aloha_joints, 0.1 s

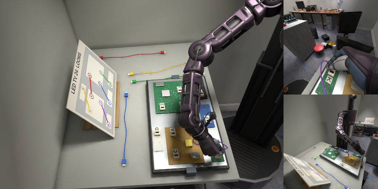R joints 58 34 -83 56 -56 57 152, 497 -104 114, -54 37 -76, 71 68 -18, 0, tips 12 38 105, 14 51 106, 6 38 54, -8 36 48, -18 35 44. Torso joints 826. Base. Camera 1019 -71 1040, -50 -38 -78, -55 83 -6
[1.005, 0.591, -1.448, 0.975, -0.983, 0.991, 2.648, 0.00, 0.012, 0.038, 0.105, 0.014, 0.051, 0.106, 0.006, 0.038, 0.054, -0.008, 0.036, 0.048, -0.018, 0.035, 0.044, 0.826, 0.000, 0.000, 0.000]

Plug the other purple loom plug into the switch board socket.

[0.977, 0.679, -1.465, 1.137, -1.013, 0.798, 2.816, 0.00, 0.014, 0.049, 0.101, 0.015, 0.042, 0.103, 0.006, 0.037, 0.054, -0.009, 0.036, 0.048, -0.018, 0.035, 0.044, 0.826, 0.000, 0.000, 0.000]
